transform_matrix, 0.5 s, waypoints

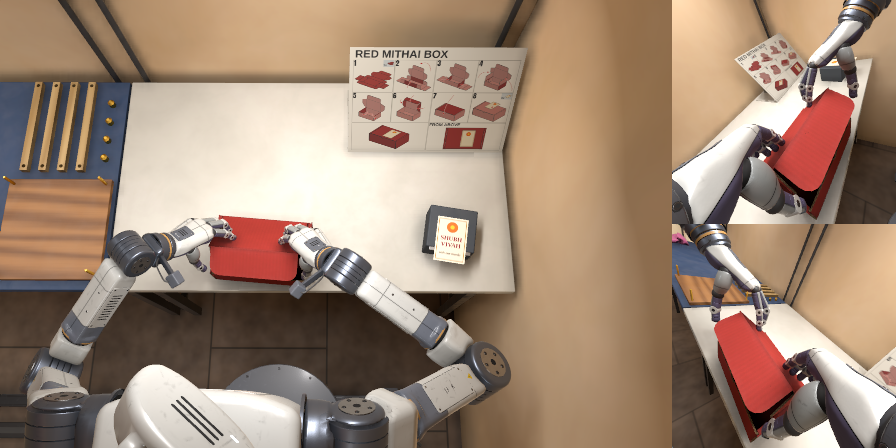R 428 -93 956, -8 26 -96, 84 53 7, 81, tips 15 2 126, 21 99 126, 4 97 125, -13 94 122, -28 95 107. L 439 91 957, -11 -25 -96, -78 62 -7, 80, tips 16 -2 126, 21 -99 126, 4 -96 126, -12 -94 122, -28 -95 107. Base. Camera 134 -192 2188, 29 1 -96, 2 -100 0
right matrix: -0.531 0.843 -0.083 0.428 0.805 0.532 0.262 -0.093 0.265 0.072 -0.961 0.956; gripper: 0.081; thumb: 0.015 0.002 0.126; index: 0.021 0.099 0.126; middle: 0.004 0.097 0.125; ring: -0.013 0.094 0.122; little: -0.028 0.095 0.107
left matrix: -0.616 -0.780 -0.112 0.439 -0.742 0.622 -0.249 0.091 0.264 -0.070 -0.962 0.957; gripper: 0.080; thumb: 0.016 -0.002 0.126; index: 0.021 -0.099 0.126; middle: 0.004 -0.096 0.126; ring: -0.012 -0.094 0.122; little: -0.028 -0.095 0.107
base: 0.000 0.000 0.000

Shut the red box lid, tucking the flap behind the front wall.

right matrix: -0.325 0.945 -0.032 0.425 0.927 0.325 0.186 -0.081 0.186 0.031 -0.982 0.958; gripper: 0.077; thumb: 0.015 0.004 0.126; index: 0.021 0.095 0.127; middle: 0.004 0.095 0.125; ring: -0.013 0.093 0.122; little: -0.028 0.094 0.107
left matrix: -0.425 -0.903 -0.053 0.435 -0.884 0.428 -0.187 0.080 0.192 -0.032 -0.981 0.958; gripper: 0.062; thumb: 0.016 -0.006 0.126; index: 0.021 -0.094 0.126; middle: 0.004 -0.094 0.126; ring: -0.012 -0.092 0.122; little: -0.028 -0.093 0.108
